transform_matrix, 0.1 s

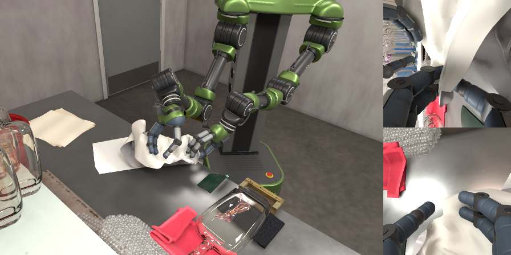R 665 -552 861, 58 -32 -75, -64 -75 -17, 30, tips 0 -24 145, 12 23 147, -12 23 147. L 626 -444 819, 45 -83 -34, -16 30 -94, 0, tips 0 8 144, 12 -5 145, -12 -2 145. Camera 1350 -570 1403, -83 13 -55, 11 99 7
right matrix: 0.510 -0.637 0.577 0.665 -0.580 -0.751 -0.317 -0.552 0.635 -0.173 -0.753 0.861; gripper: 0.030; thumb: 0.000 -0.024 0.145; index: 0.012 0.023 0.147; middle: -0.012 0.023 0.147
left matrix: -0.880 -0.163 0.446 0.626 -0.475 0.295 -0.829 -0.444 0.003 -0.941 -0.337 0.819; gripper: 0.000; thumb: 0.000 0.008 0.144; index: 0.012 -0.005 0.145; middle: -0.012 -0.002 0.145

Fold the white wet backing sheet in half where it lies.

right matrix: 0.510 -0.637 0.578 0.665 -0.579 -0.751 -0.317 -0.552 0.636 -0.173 -0.752 0.861; gripper: 0.031; middle: -0.012 0.024 0.147
left matrix: -0.880 -0.162 0.446 0.626 -0.475 0.295 -0.829 -0.443 0.003 -0.942 -0.337 0.819; thumb: 0.000 -0.004 0.138; index: 0.012 0.003 0.141; middle: -0.012 0.007 0.141
